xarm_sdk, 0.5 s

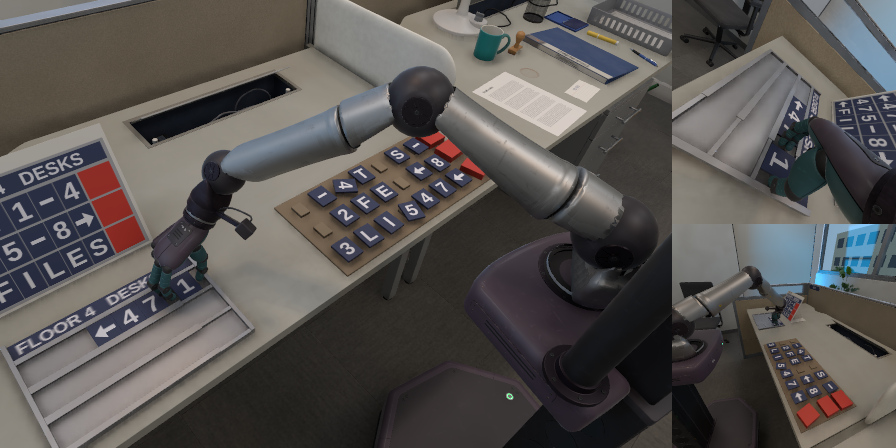R 447 560 20, 0 0 -100, -21 98 0, 48, tips 15 16 124, 23 78 125, 7 78 125, -10 43 56, -22 42 51. Base. Camera -141 657 794, 56 -41 -72, -49 -86 10
arm.set_servo_cartesian([447.4, 559.8, 20.1, 179.9, -0.1, -167.6])
arm.set_gripper_position(421)
arm.move_thumb(15.0, 15.7, 124.2)
arm.move_index(23.5, 78.1, 125.3)
arm.move_middle(6.8, 78.3, 125.4)
arm.move_ring(-10.1, 42.8, 55.9)
arm.move_little(-21.9, 42.0, 50.9)
base.move(0.0, 0.0, 0.0)

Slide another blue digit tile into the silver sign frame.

arm.set_servo_cartesian([445.0, 576.4, 22.2, 175.2, -0.1, -167.1])
arm.set_gripper_position(442)
arm.move_thumb(15.0, 13.5, 124.2)
arm.move_index(23.5, 78.2, 125.2)
arm.move_middle(6.7, 78.4, 125.4)
arm.move_ring(-10.1, 42.5, 55.9)
arm.move_little(-21.3, 41.5, 51.1)
base.move(-0.1, -0.1, 0.0)
